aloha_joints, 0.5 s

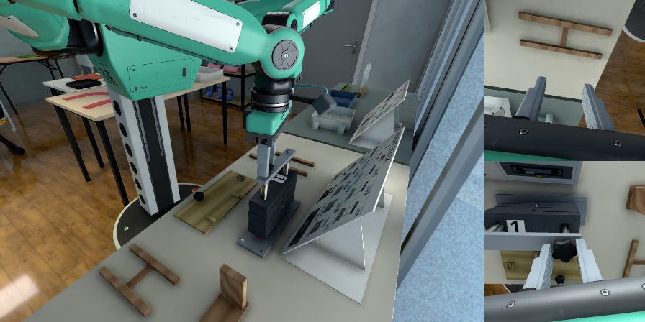R joints 107 21 -116 87 -73 72 38, 634 -79 207, 0 0 -100, 37 -93 0, 29. L joints 108 41 -109 122 -83 92 -2, 461 204 234, -4 26 -97, -98 -17 0, 45. Torso joints 569. Base. Camera 875 -399 462, -59 61 -53, 72 70 1
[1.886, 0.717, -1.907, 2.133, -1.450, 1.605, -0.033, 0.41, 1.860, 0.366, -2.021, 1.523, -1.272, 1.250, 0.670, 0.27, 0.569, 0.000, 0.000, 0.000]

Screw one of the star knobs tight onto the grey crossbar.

[1.885, 0.717, -1.907, 2.132, -1.450, 1.605, -0.033, 0.41, 1.920, 0.329, -2.121, 1.523, -1.196, 1.177, 1.803, 0.18, 0.569, 0.000, 0.000, 0.000]
